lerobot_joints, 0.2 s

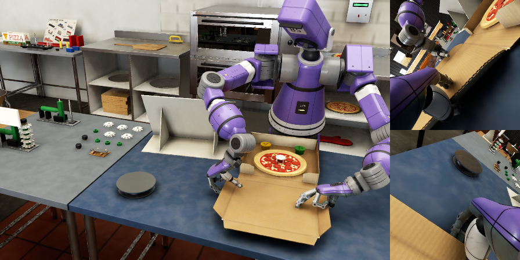R joints 110 44 -113 84 73 -86 144, 517 -309 838, 0 18 -98, -15 -97 -18, 51, tips -18 -22 110, 21 44 118, 5 44 116, -10 41 65. L joints 71 24 -49 65 96 -64 -93, 569 34 836, 26 -29 -92, 21 95 -24, 52, tips 19 -49 119, 23 -115 120, 4 -116 125, -10 -40 66. Torso joints 444. Base. Camera 1591 -199 1570, -90 -17 -41, -20 98 1
{"right_j1.pos": 109.8, "right_j2.pos": 43.5, "right_j3.pos": -113.0, "right_j4.pos": 84.0, "right_j5.pos": 73.0, "right_j6.pos": -85.5, "right_j7.pos": 143.8, "right_grip.pos": 53, "right_thumb_x.pos": -18.4, "right_thumb_y.pos": -21.6, "right_thumb_z.pos": 110.1, "right_index_x.pos": 20.5, "right_index_y.pos": 43.6, "right_index_z.pos": 117.6, "right_middle_x.pos": 4.8, "right_middle_y.pos": 44.5, "right_middle_z.pos": 116.2, "right_ring_x.pos": -9.9, "right_ring_y.pos": 41.0, "right_ring_z.pos": 65.1, "left_j1.pos": 71.4, "left_j2.pos": 23.7, "left_j3.pos": -48.8, "left_j4.pos": 64.8, "left_j5.pos": 96.2, "left_j6.pos": -63.7, "left_j7.pos": -92.7, "left_grip.pos": 54, "left_thumb_x.pos": 19.3, "left_thumb_y.pos": -48.6, "left_thumb_z.pos": 119.3, "left_index_x.pos": 22.6, "left_index_y.pos": -115.3, "left_index_z.pos": 120.1, "left_middle_x.pos": 4.1, "left_middle_y.pos": -115.9, "left_middle_z.pos": 124.5, "left_ring_x.pos": -10.1, "left_ring_y.pos": -40.2, "left_ring_z.pos": 66.4, "t1.pos": 443.9, "forward.pos": 0.0, "left.pos": 0.0, "turn_left.pos": 0.0}

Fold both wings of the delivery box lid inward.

{"right_j1.pos": 109.8, "right_j2.pos": 43.6, "right_j3.pos": -113.0, "right_j4.pos": 84.0, "right_j5.pos": 73.0, "right_j6.pos": -85.5, "right_j7.pos": 143.8, "right_grip.pos": 52, "right_thumb_x.pos": -19.6, "right_thumb_y.pos": -24.1, "right_thumb_z.pos": 108.4, "right_index_x.pos": 19.8, "right_index_y.pos": 44.5, "right_index_z.pos": 118.5, "right_middle_x.pos": 4.8, "right_middle_y.pos": 44.4, "right_middle_z.pos": 116.2, "right_ring_x.pos": -9.8, "right_ring_y.pos": 40.8, "right_ring_z.pos": 65.3, "left_j1.pos": 71.6, "left_j2.pos": 23.9, "left_j3.pos": -49.4, "left_j4.pos": 65.5, "left_j5.pos": 95.3, "left_j6.pos": -63.4, "left_j7.pos": -91.6, "left_grip.pos": 53, "left_thumb_x.pos": 15.3, "left_thumb_y.pos": -31.6, "left_thumb_z.pos": 124.3, "left_index_x.pos": 23.6, "left_index_y.pos": -99.3, "left_index_z.pos": 125.1, "left_middle_x.pos": 6.1, "left_middle_y.pos": -98.9, "left_middle_z.pos": 125.5, "left_ring_x.pos": -9.4, "left_ring_y.pos": -40.1, "left_ring_z.pos": 65.9, "t1.pos": 443.9, "forward.pos": 0.0, "left.pos": 0.0, "turn_left.pos": 0.0}
